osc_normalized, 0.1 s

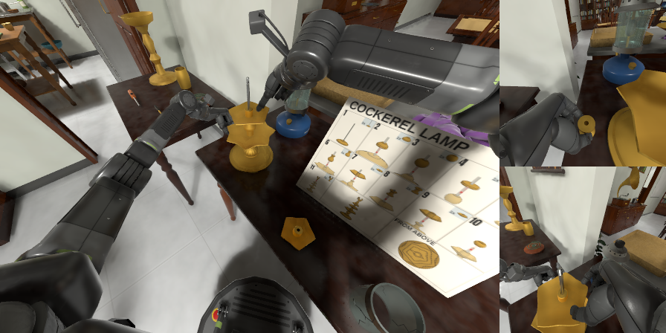R 608 83 244, 6 49 -87, 99 -12 0, 29, tips 15 16 125, 15 77 125, 7 43 74, -10 40 66, -22 39 60. L 706 226 35, -13 -48 -87, -97 25 0, 7, tips 15 -29 124, 16 -60 126, 7 -44 67, -10 -40 59, -21 -40 53. Base. Camera 171 20 499, 60 16 -78, 21 -98 -4

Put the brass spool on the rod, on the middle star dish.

[0.012, -0.135, 0.060, 0.000, 0.000, 0.000, 0.40, 0.000, 0.000, 0.000, 0.000, 0.000, 0.000, 0.000, 0.000, 0.000, 0.000, 0.000, 0.000, 0.000, 0.000, 0.000, -0.006, 0.005, 0.132, 0.000, 0.000, 0.000, 1.00, 0.000, 0.000, 0.000, 0.000, 0.000, 0.000, 0.000, 0.000, 0.000, 0.000, 0.000, 0.000, 0.000, 0.000, 0.000, 0.000, 0.000, 0.000]
